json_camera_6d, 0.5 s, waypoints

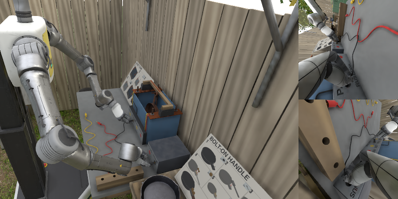R -8 354 1079, 68 61 41, -37 -19 91, 0, tips 17 43 135, 19 60 136, 7 47 75, -10 44 67. L -152 153 1380, 59 52 62, -36 -52 78, 0, tips 17 -41 135, 17 -59 136, 7 -47 79, -11 -44 70. Base. Camera 918, 9 -85 -52
{"right": {"position": [-0.008, 0.354, 1.079], "rotation": [-0.631, 0.770, -0.093, -0.372, -0.194, 0.908], "gripper": 0.000, "thumb": [0.017, 0.043, 0.135], "index": [0.019, 0.060, 0.136], "middle": [0.007, 0.047, 0.075], "ring": [-0.010, 0.044, 0.067]}, "left": {"position": [-0.152, 0.153, 1.380], "rotation": [-0.725, 0.679, 0.115, -0.361, -0.517, 0.776], "gripper": 0.000, "thumb": [0.017, -0.041, 0.135], "index": [0.017, -0.059, 0.136], "middle": [0.007, -0.047, 0.079], "ring": [-0.011, -0.044, 0.070]}, "base": [0.000, 0.000, 0.000]}

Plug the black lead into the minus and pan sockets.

{"right": {"position": [0.004, 0.351, 1.085], "rotation": [-0.630, 0.771, -0.092, -0.371, -0.194, 0.908], "gripper": 0.000, "thumb": [0.019, 0.063, 0.127], "index": [0.021, 0.039, 0.128], "middle": [0.007, 0.047, 0.073], "ring": [-0.010, 0.045, 0.064]}, "left": {"position": [-0.139, 0.151, 1.386], "rotation": [-0.719, 0.686, 0.112, -0.373, -0.517, 0.770], "gripper": 0.000, "thumb": [0.022, -0.082, 0.113], "index": [0.026, -0.019, 0.112], "middle": [0.007, -0.047, 0.073], "ring": [-0.011, -0.044, 0.064]}, "base": [0.000, 0.000, 0.001]}
